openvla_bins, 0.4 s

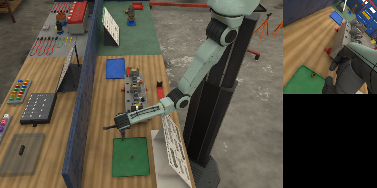R -106 233 1417, 6 75 66, -2 -66 75, 8, tips 22 37 129, 24 76 131, 8 52 89, -13 49 80. Base. Camera 1247, 2 -74 -67

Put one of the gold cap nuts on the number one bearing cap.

165 200 117 133 126 108 19 128 128 128 128 128 128 128 128 128 128 128 128 128 128 128
